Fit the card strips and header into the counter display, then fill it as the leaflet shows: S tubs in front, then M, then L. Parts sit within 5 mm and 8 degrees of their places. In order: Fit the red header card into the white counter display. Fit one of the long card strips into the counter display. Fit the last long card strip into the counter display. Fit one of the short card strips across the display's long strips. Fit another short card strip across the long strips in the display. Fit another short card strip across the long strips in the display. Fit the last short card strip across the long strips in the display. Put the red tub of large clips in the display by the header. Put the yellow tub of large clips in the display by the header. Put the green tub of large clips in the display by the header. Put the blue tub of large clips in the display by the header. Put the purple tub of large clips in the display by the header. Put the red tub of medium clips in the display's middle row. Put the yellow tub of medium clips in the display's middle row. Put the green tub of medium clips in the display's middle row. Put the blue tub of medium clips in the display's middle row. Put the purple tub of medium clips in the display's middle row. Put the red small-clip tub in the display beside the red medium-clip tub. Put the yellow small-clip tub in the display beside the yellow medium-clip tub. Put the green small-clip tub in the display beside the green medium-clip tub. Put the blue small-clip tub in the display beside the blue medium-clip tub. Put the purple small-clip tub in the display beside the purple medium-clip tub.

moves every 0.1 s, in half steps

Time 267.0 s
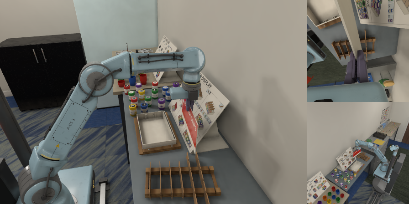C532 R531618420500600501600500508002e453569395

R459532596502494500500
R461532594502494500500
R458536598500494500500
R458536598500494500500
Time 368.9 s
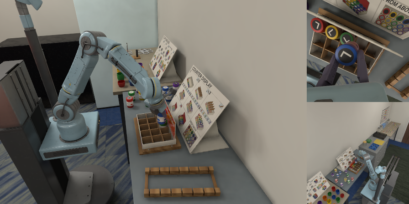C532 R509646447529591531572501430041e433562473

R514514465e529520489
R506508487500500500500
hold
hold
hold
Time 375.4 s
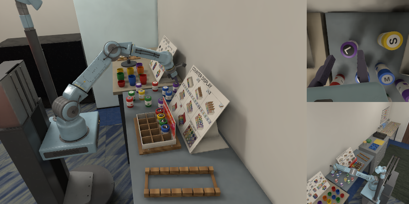C532 R535657563539591516538500407054e437592538

R502516500500502500500
R502532500
R502538502
R500532502
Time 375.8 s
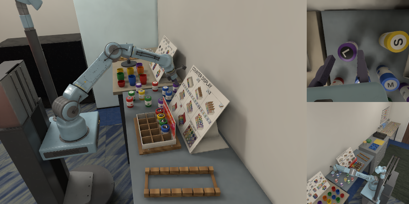C532 R535663563539591516537500407054e438594539

R500524504
R497518506
R498510504
hold
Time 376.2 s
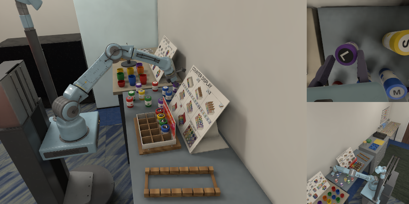C532 R535667564539591515537500407054e439596540

hold
hold
R500500500500500500460
R500500500500500500460
R500500500500500500460
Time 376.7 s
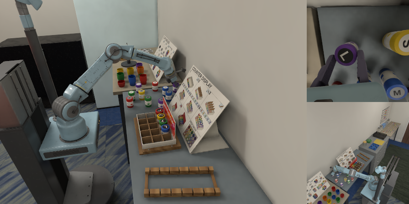C532 R535667564539591516537500407045e439596540

R500500500500500500460
R500500500500500500490
R500500500500500500490
R498486498500500500490
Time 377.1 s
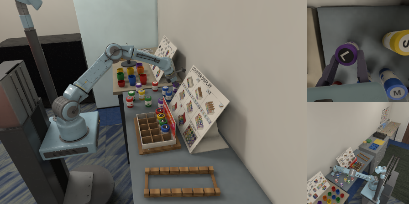C532 R535667564539591516537500407042e439596540

R495464495
R487438488
R479418475500498500500
R472408461500496500500
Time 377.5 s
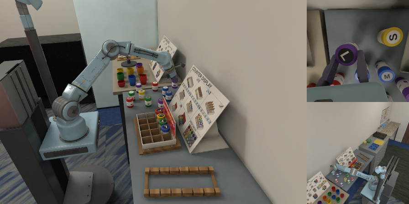C532 R532655561539591516538500407042e434588538

R468414446500494502500
R465424434500494502500
R465436423500494500500
R464446415500492500500
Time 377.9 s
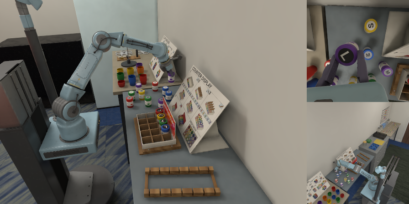C532 R525638547539590518542500409042e426574527

R462456409500490502500
R463466405500490502500
R463472401500490502500
R465478399500488502500
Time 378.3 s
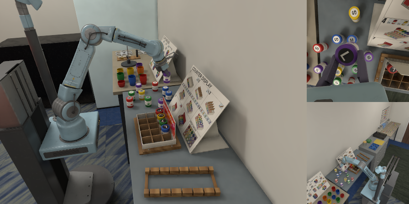C532 R517630527537591521549500413042e419562513

R465484399500488502500
R466488397500488500500
R467492400500490500500
R470494398502490502500
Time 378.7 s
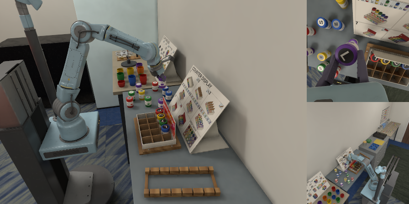C532 R510626505535590524557500418042e414555499

R470498396500488502500
R474502394500488500500
R480506399500490500500
R484512397500492502500
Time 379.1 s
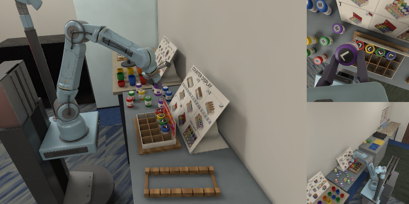C532 R504627482533590527564500423042e413553488

R490514396500492502500
R496520397500492500500
R502526398500492500500
R508534400500492500500
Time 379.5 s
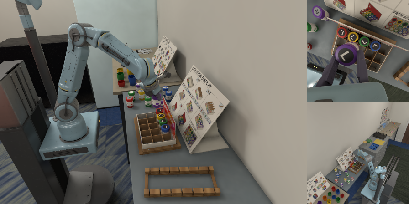C532 R503630462531590529568501427042e421555481

R516540401500494500500
R525546406500496500500
R532550417500498500500
R533550427498498500500
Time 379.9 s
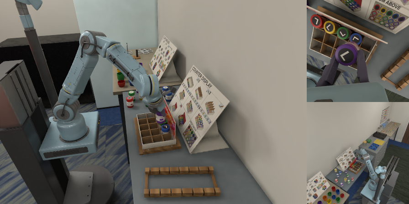C532 R508641439529590531571501430042e435563471

R529542445
R520526468500500500500
R510512487
hold
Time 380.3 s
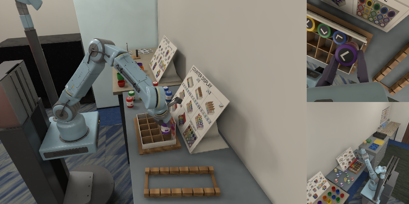C532 R513647431529591531571501430042e442569466

hold
hold
hold
R506516501
R512532501500498498500
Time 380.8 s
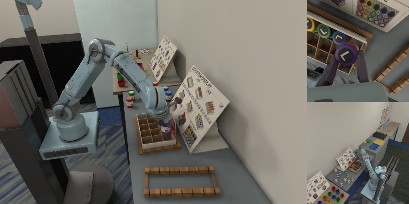C532 R513648431529591531571501430042e443570466

R514538502
R508534501498500498500
R504536500
R502536500
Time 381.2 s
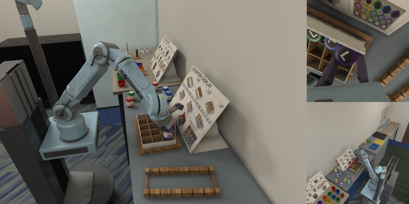C532 R515657432530590530572499430042e447573465

R500536500
R500536502
R500528500
R500518498
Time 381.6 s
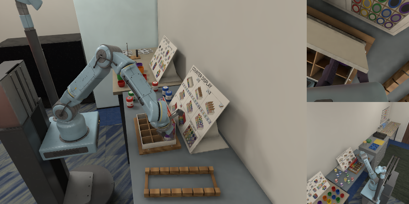C532 R516664432530590530572499430042e449576465

hold
R500502500
hold
hold
R500500500500500500511
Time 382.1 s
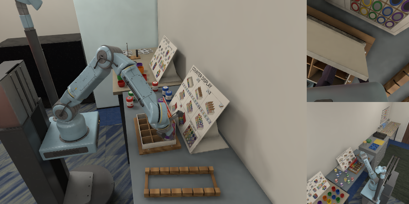C532 R516665431530590530572499430042e450576464

hold
hold
hold
R500490500
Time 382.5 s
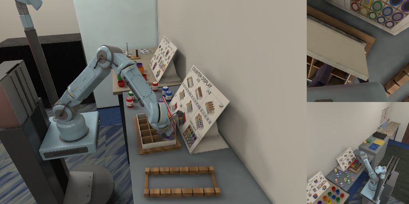C532 R516665431530590530572499430053e450576464

R500472498
R491450505500498500500
R476430519500494500500
R460436546500486500500
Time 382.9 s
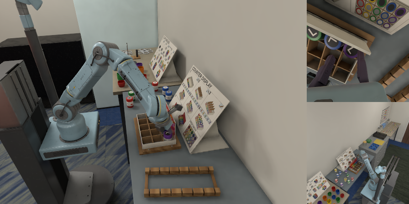C532 R513655433530590531573499432053e444571466

R451464571502478500500
R449490589502474502500
R446502596500472502500
R448508599500470502500
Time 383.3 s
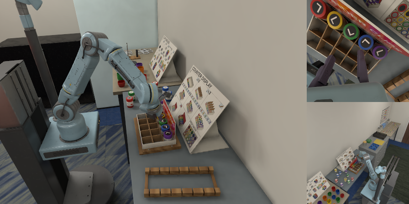C532 R502650451523590536585499447053e433562473

R448508597500470500500
R448508597500470500500
R448508597500472502500
R450508597500472502500
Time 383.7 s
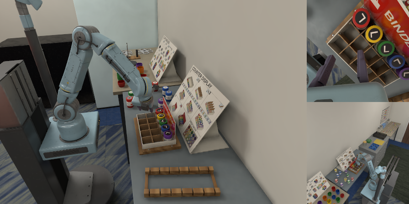C532 R490652472515591540594499467053e424557479

R448508597502470502500
R446508598502470502500
R451508595500472502500
R450508597500474500500
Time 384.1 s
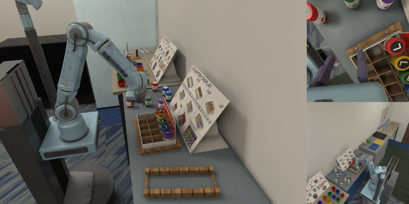C532 R480654491506591542599500485053e416554484

R450508597500480500500
R451508595500484500500
R451508595500490500500
R458510584500494500500
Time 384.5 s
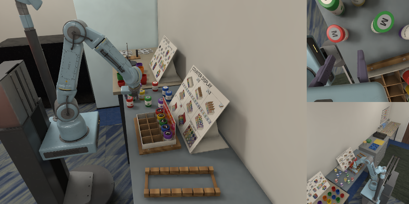C532 R469656512500591542600500500053e410552489

R466506567
R479504542
R490502517
hold
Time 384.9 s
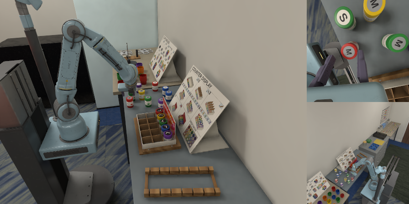C532 R463657524500591542600500502053e408551491

hold
hold
R500516498
R500530498
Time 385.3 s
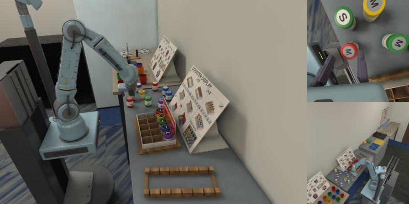C532 R463658524500591542600500501053e409552491

R500534498
R498530498e520510516
R496524498
R494516501
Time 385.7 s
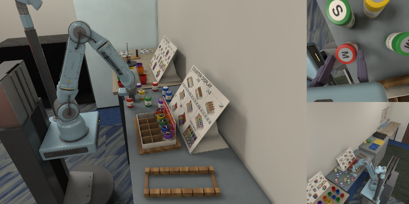C532 R462665524499591542600500501053e413554494

R496508500
hold
hold
hold
R500500500500500502460
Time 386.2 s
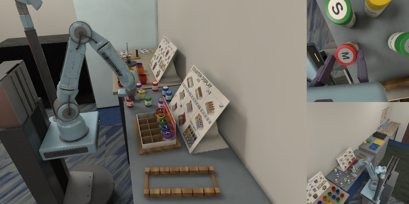C532 R462666524499591542600500501053e414554494

R500500500500500502460
R500500500500500500460
R500500500500500500460
R500500500500500500490
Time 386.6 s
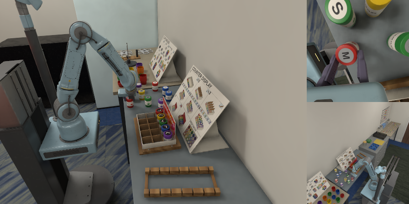C532 R462666524499591542600501501042e414554495

R500500500500500500490
R502488496500502500490
R510470487500506500500
R524458467502514500500
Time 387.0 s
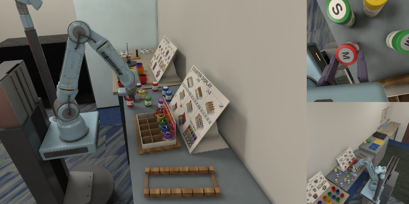C532 R463663522500591542600501499042e412553493

R545454441500524500500
R557458422500530500500
R562464417500534500500
R564468415500536500500
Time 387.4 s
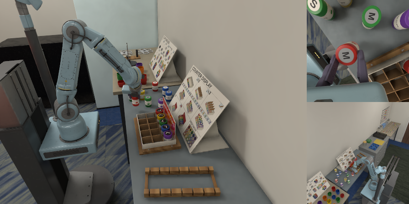C532 R474654507508591542598501478041e410552488

R565470413500536500500
R565472413500536498500
R565476413500534498500
R557482422500530500500
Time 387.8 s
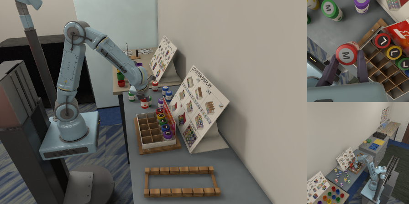C532 R489648488519590538588501453041e415553485

R543490441500524500500
R529496461498516500500
R512500483498508500500
hold
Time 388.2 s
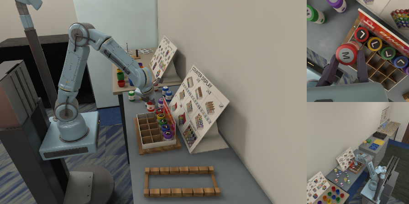C532 R495647479523591535582501442041e419555484

hold
hold
R498516500
R496534500
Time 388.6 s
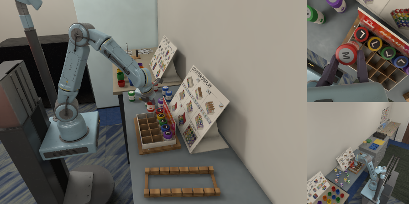C532 R495648479524591535582501442041e420555484

R494542499
R494536499
R498536500
R500536500
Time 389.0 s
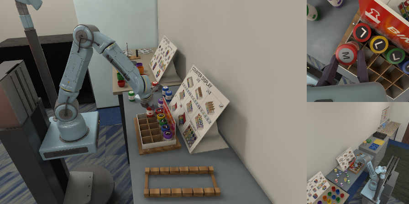C532 R494656479524591535582501442041e424557484

R500536500
R500536500
R500528500
R500518500
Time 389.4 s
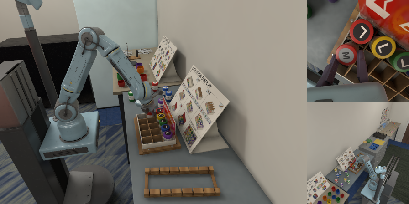C532 R494664479524591535582501442041e429560484

R500508500
hold
R500500500
hold
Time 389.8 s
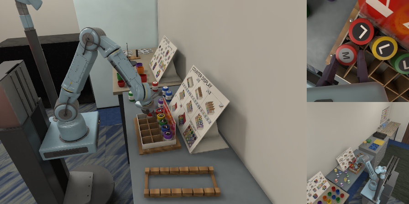C532 R494665479524591535582501442041e430560484

R500500500500500500512
hold
hold
hold
R500498500
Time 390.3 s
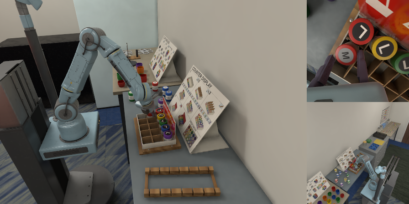C532 R494665479524591535582501442054e430560484

R502484500
R502466502
R496446516500502500500
R490438535500504500500
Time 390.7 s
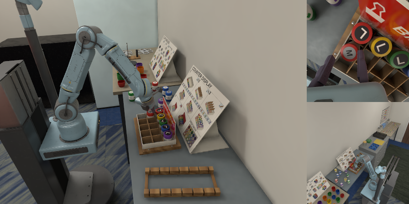C532 R494658480524591535581501442054e425557485

R482454564500506500500
R478476586500510500500
R476492598500510500500
R474502598500510498500
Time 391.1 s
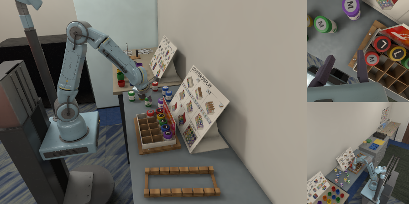C532 R490651497526591533578501437054e414553490

R474508598500510498500
R474510598500508500500
R475510596500508500500
R475512596500510500500
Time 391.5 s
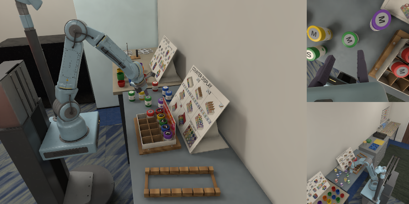C532 R484653519529591531573500431054e409553497

R475514594500510500500
R477516592500508500500
R481514572500506498500
R486512553
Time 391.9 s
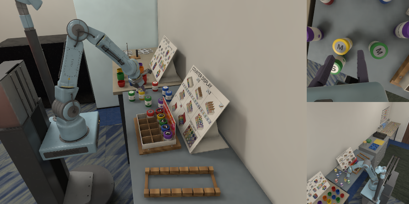C532 R479657537531591529568500427054e406554506

R493508527500502500500
hold
hold
hold
